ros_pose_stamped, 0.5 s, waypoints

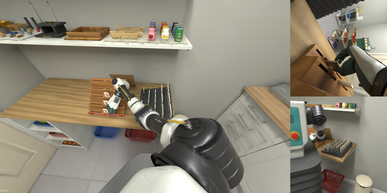R 554 -190 67, 42 38 -82, -66 75 1, 13, tips 15 33 125, 24 61 126, 6 61 125, -10 41 64, -21 39 58. Base. Head -45 46. Camera 50 -61 686, 49 -49 -72, -70 -71 0
pose: {position: {x: 0.5541, y: -0.1900, z: 0.0674}, orientation: {x: -0.334, y: 0.895, z: 0.111, w: 0.275}}
gripper: {position: 0.0134}
thumb: {thumb_x: 0.0151, thumb_y: 0.0328, thumb_z: 0.1247}
index: {index_x: 0.0242, index_y: 0.0612, index_z: 0.1255}
middle: {middle_x: 0.0063, middle_y: 0.0612, middle_z: 0.1253}
ring: {ring_x: -0.0098, ring_y: 0.0412, ring_z: 0.0643}
little: {little_x: -0.0213, little_y: 0.0393, little_z: 0.0583}
base: {forward: 0.0000, left: 0.0000, turn_left: 0.000}
head: {pan: -0.781, tilt: 0.798}

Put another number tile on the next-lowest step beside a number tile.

pose: {position: {x: 0.5470, y: -0.2091, z: 0.1127}, orientation: {x: -0.334, y: 0.895, z: 0.111, w: 0.276}}
gripper: {position: 0.0178}
thumb: {thumb_x: 0.0152, thumb_y: 0.0298, thumb_z: 0.1247}
index: {index_x: 0.0232, index_y: 0.0632, index_z: 0.1256}
middle: {middle_x: 0.0063, middle_y: 0.0632, middle_z: 0.1253}
ring: {ring_x: -0.0098, ring_y: 0.0404, ring_z: 0.0662}
little: {little_x: -0.0210, little_y: 0.0393, little_z: 0.0585}
base: {forward: 0.0003, left: -0.0009, turn_left: 0.000}
head: {pan: -0.779, tilt: 0.798}
